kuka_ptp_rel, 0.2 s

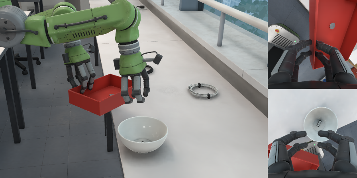R joints 1 -23 77 47 138 111 -104, 518 -235 140, 16 -12 -98, -40 -91 4, 27, tips 18 -21 130, 18 22 131, -18 21 131, -18 -22 131. L joints -40 -25 36 98 147 111 -45, 359 -53 108, 20 -24 -95, 62 -72 31, 0, tips 18 6 146, 18 -8 145, -18 -8 145, -18 6 146. Torso joints 748. Camera 366 -1066 565, 15 90 -42, 99 -16 1

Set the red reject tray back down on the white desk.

R: PTP_REL {A1 -3.66, A2 1.92, A3 2.32, A4 -5.16, A5 -2.63, A6 8.40, A7 -5.17}
R: GRIP(27.4)
L: PTP_REL {A1 -0.03, A2 -0.04, A3 0.00, A4 0.05, A5 -0.02, A6 0.00, A7 0.03}
